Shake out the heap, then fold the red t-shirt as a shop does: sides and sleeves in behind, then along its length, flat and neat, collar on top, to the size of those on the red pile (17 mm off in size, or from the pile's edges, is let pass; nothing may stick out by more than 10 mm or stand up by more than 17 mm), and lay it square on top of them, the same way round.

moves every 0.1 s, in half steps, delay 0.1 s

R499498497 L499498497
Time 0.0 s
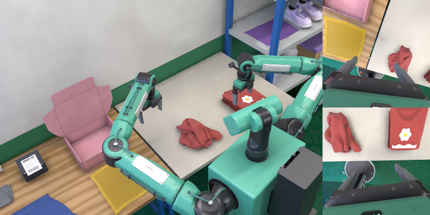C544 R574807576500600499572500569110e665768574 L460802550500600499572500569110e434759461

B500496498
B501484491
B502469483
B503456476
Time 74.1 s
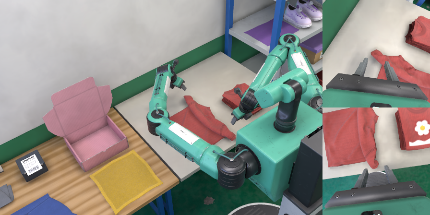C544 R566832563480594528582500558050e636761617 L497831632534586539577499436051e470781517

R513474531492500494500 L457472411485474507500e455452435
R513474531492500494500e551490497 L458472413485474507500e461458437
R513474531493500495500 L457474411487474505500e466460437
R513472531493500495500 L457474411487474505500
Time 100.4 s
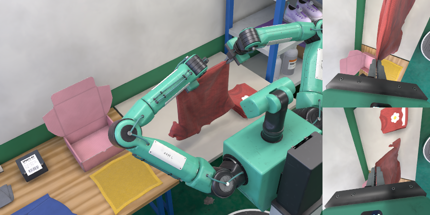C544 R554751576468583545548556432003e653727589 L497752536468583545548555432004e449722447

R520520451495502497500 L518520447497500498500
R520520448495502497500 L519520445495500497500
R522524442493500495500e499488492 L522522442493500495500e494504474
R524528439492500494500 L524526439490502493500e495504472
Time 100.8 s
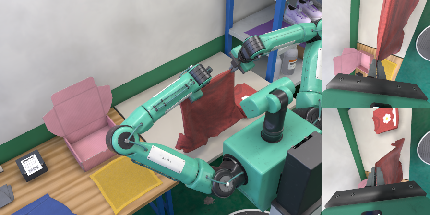C544 R557756567470585543549553430003e653726589 L500756526470585543549553431004e448723443

R527530438490500493500 L525530437490502493500
R526530440489500492500 L525530437489500492500
R526530440489500492500 L526530440487500494500
R523530443490500493500 L523532443489500495500
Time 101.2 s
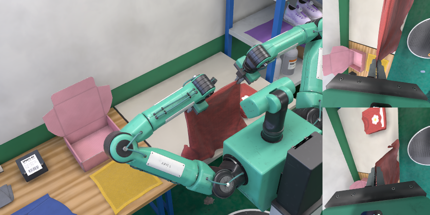C544 R563762554474589537551545427003e652723587 L505762513474589537551545427004e447724437

R516538460490500493500e490498500 L518540461490500493500
R508548481490500493500e493510510 L510546483490500493500e492514501
R505554496492500494500e491518516 L503552495492500494500e490514507
R504554498491500496500e490518517 L502552497492500494500e489516512
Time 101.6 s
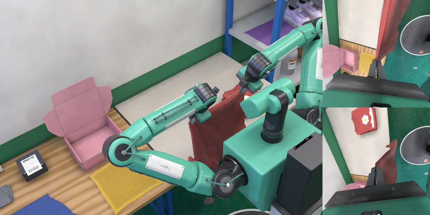C544 R565773547479593530554537424003e649723588 L508773506479593530553537424004e445727436

R503552495491500496500 L505552493492500494500
R502546497493500495500 L504548498493500495500
R494534523495500497500 L493534524495500497500
R481520551497500498500 L480520549
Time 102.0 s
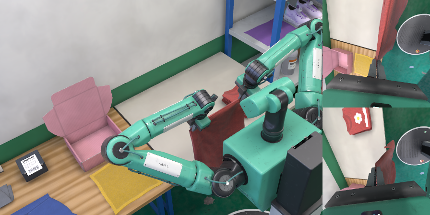C544 R565783548482595525555531422003e648728592 L508783508482595525555531422004e442731440

R477512564 L475512563497500498500e496514534
R475510563498500499500 L477510564
R476510561498500499500e504528515 L476510561498500499500
R477510557498500499500e501522513 L477510557
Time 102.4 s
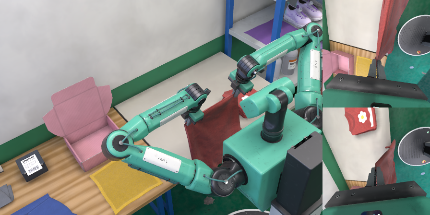C544 R560786561483596523555528422003e648734595 L503786520484596523555528421004e441733446

R479514551498500499500e498522513 L479516551498500499500
R482520546497500498500e496524512 L482520546497500498500
R483522542497500498500 L483524542497500498500
R483524542497500498500 L484522540497500498500
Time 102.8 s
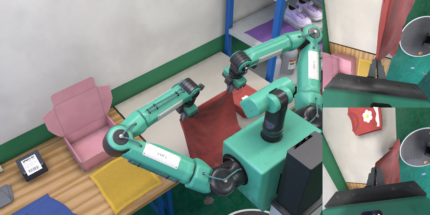C544 R555790572485597521556526421003e648739598 L498790531485597520556525421004e441736453

R484522540497500498500 L484522540
R484522540497500498500 L484522540497500498500
R484522540497500498500 L484522540497500498500
R483522542497500498500 L483524542497500498500e500512527
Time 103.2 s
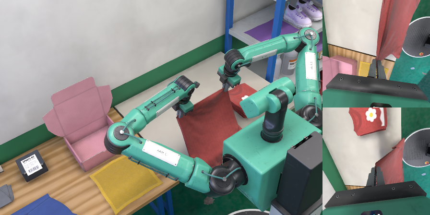C544 R551796581487597518556522420003e647744600 L494795541487598518556522420004e440739460

R483528537497500498500 L483528537497500498500
R481532533497500498500 L481532533497500498500
R480534532497500498500e480514508 L481536533498500496500
R480534532497500498500 L480536532498500496500
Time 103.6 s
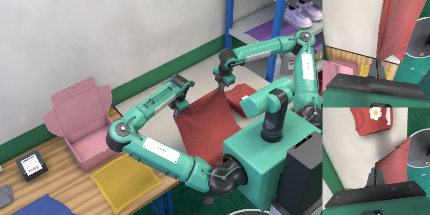C544 R547804591489598515557518420003e643749603 L490804550489598515557518420003e440744467

R482536532497502498500 L481534531497500498500
R482534532497500498500 L482534532497500498500
R481534533497500498500 L483536534
R481536533497500498500 L481536533497500498500
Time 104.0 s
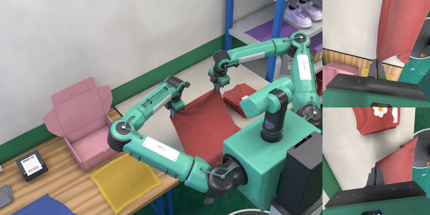C544 R543812598491599512557515419003e639753605 L486812558491599512557515419003e440749473

R479542534497500498500 L477542533495500497500e504522530
R474546533497500498500 L476546534497500498500
R473548535495500497500 L476548534497500498500
R475550536495500497500 L473550535495500497500
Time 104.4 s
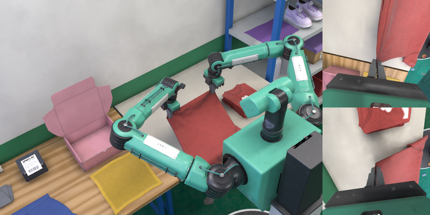C544 R538821605493599509557511419003e635757606 L481820565493599509557512419003e441753477

R475548536497500498500 L475550536495500497500
R476548534497500498500 L476550534497500498500
R476548534495500497500 L476548534497500498500e510534534
R476548534 L476548534497500498500e513528534
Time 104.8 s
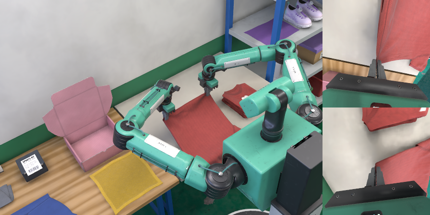C544 R532832613496600506558507418003e628763608 L475832573496600505557507418003e442761484

R475550532497500498500 L475550532497500498500
R478550528497500498500e458524500 L479552529497500498500
R480550528497500498500 L480550528497500498500
R480550528497500498500 L480550528497500498500
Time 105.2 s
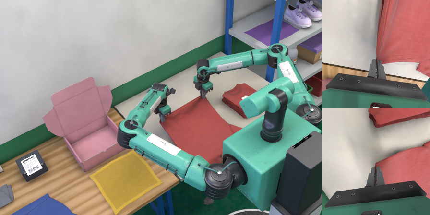C544 R527843621498600503558503418003e620769608 L470843580498600502557503418003e444767490

R480552528497500498500 L479550527497500498500
R480546525497500498500 L483548524497500498500
R490528515 L490528515
L498506503
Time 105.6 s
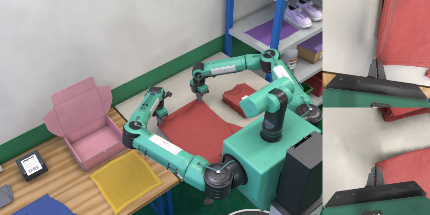C544 R523855627500600499558499418003e612777608 L466855586500600499557499418003e448777497

hold
hold
hold
hold
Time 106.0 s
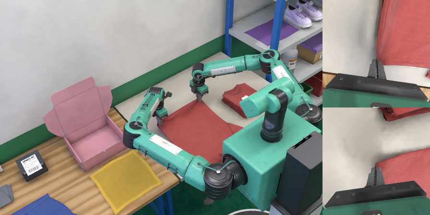C544 R523854627500600500558500418003e612777608 L466854586500600500558500418003e448777497

R498498499 L500500497
L500498497
R500498497
hold
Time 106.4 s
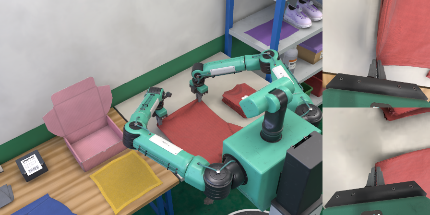C544 R523854627500600500558500418003e612777608 L466854586500600500558500418003e447777497

hold
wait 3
R502510504 L500510507e511506515
R504522508 L500522514
R506528512 L502528518
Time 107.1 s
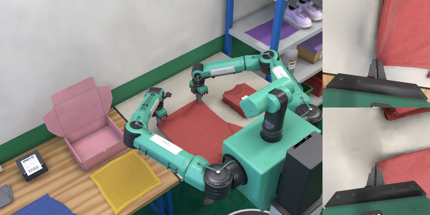C544 R523856627500600500558500418003e611777608 L465856587500600500558500418003e448777498

R506526512 L502526518
R506526509 L500524517
R504522508 L498522516
R504514505 L499514509
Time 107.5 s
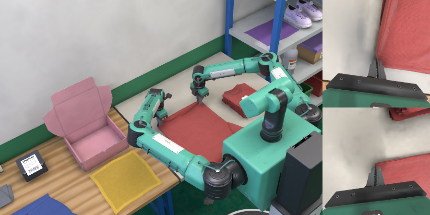C544 R524863631500600500558500418003e611782608 L465863592500600500558500418003e452782503

R502504501
L501498498
hold
hold
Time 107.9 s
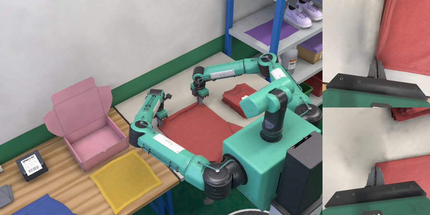C544 R524864631500600500558500418003e611782608 L465863593500600500558500418003e452783503

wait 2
R497498500500500500510 L499498502500500500510
R494498505500500500519 L497498505500500500519
R494498508 L494498508
R494496508500500500511 L493498507500500500511
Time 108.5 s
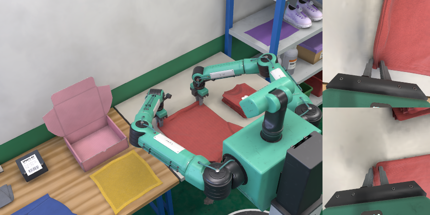C544 R523864632500600500558500418022e610782608 L465863594500600500557500418023e453783504

R495496507 L494498505
R494498508500500500511 L495498507500500500512
R494498508 L495498507
R495498507 L495498507
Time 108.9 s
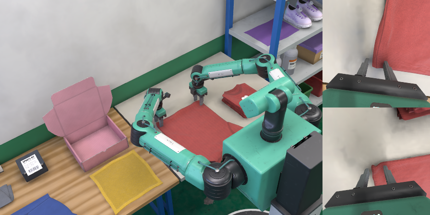C544 R522864634500600500558500418044e608783607 L463864596500600500558500418046e454784506

R496498502
R498496499 L498494499
R501484498 L498482499
R501470498 L500470500e504486505
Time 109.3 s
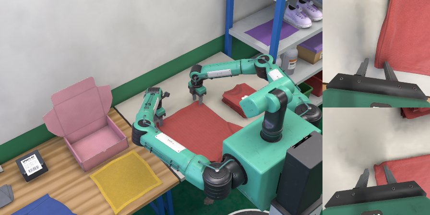C544 R521864635500600500558500418044e607783607 L462863597500600499558500418046e455784506

R500462500 L500464500e505484506
R501460498502498501500 L500462497500498500500e503482502
R510456493500486500500 L497458490500486500500
R521450488500472500500 L495454482500472500500
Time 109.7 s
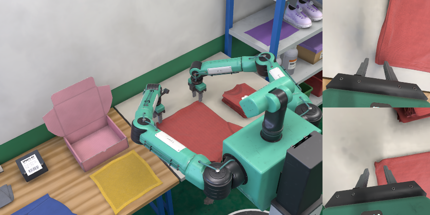C544 R521856635500600500559500420044e609778607 L462856597500600500559500419046e454779505

R525446486500466500500 L495452477501466498500
R525446486500466500500 L495450477500466500500
R525446486501466498500 L493452478500466500500
R523448485501466498500 L493454478500466500500
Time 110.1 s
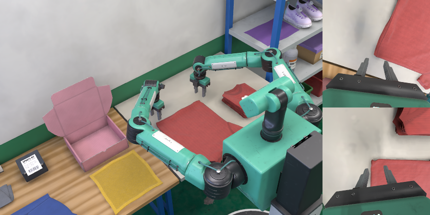C544 R525846633499600500575500434044e615774608 L461847593500600500575500434046e451774501

R523446485500466500500 L493454478500466500500e493470483
R523450485500468500500 L493456478500468500500
R517468490500480500500 L498470486500480500500
hold
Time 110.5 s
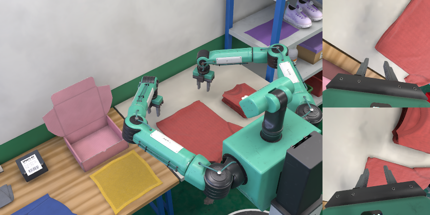C544 R530835630500600500589501455044e621769608 L459837589500600500589500455046e449767497

hold
hold
R474496482500486500500e468498497 L513496460500490500500
R445494464500470500497e441496493 L526494425500480500497
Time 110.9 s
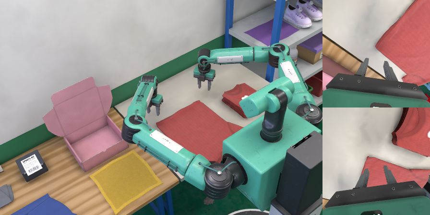C544 R531834630500600500591500458044e622769608 L459836589500600500591500458046e448767496

R431492456501466498500 L527494409500476500500
R430494458501466498500 L527498409498476499497
R433496460500466500500 L530498413498478499500e472486439
R436496459499464502500 L531496414500478500500e475484438
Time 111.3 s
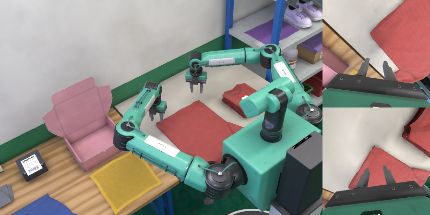C544 R518833622500600500598500480041e609768606 L465835572499600500596501473042e441763483

R437496461500466500500 L532494413500476500500e477490439
R434498458502466501500 L532498413498476499500e480492445
R431508459502468501500 L531508429498480499500e486498458
R430518460500472500500 L533514447498482499500e491502474
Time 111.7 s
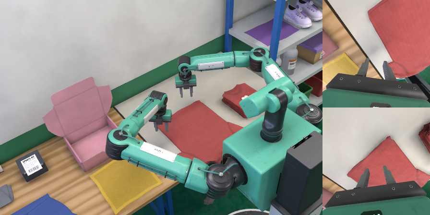C544 R501833612500600500600500510041e592769601 L472835551499600500600501492042e435760467

R428524459500472500500 L535520454498484499500e494504484
R430522458500472503500 L535520454498484499500
R430522458500472503500 L536518452500484500500
R431522459500474500500 L533518453500484500500
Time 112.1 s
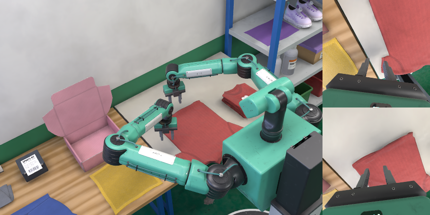C544 R487838605500600500596500528041e580773596 L478839542500600500600500503042e434760464

R430524458500474500500 L533520453500484500500
R428524459502472501500 L534520455500484500500
R428524459502472501500 L535518454498484499500e497504493
R436522462500474500500 L533516457498484499500e497502493
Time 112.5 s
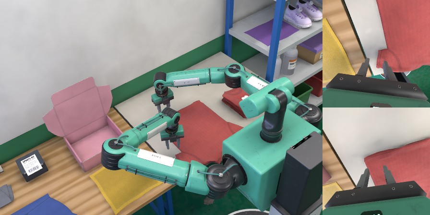C544 R471843596500600500588500547041e563778584 L485844532500600500599500515042e433762460

R461512475500484500500 L521510473500490500500
hold
L504498501
hold
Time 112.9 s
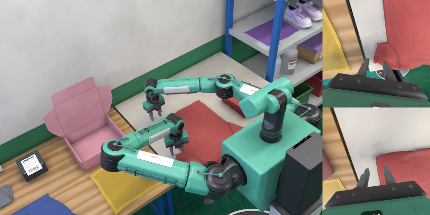C544 R461846590501600500582500558041e553782574 L489846526500600500597500523042e432762459

hold
hold
R505496496
L506496499
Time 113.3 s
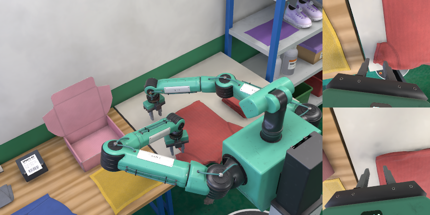C544 R461846591500600500582500558041e553782574 L489846526500600500597500523042e432762459

hold
L503498500
hold
hold
R504524501 L503524495
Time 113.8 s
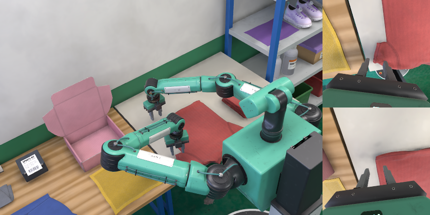C544 R462846590500600500582500558041e553782574 L489846526500600500597500523042e432762459

R508552503 L506550492500502500500
R507564505 L505562489
R505560506 L505558489500502500500e497528510
R506546502 L506544492
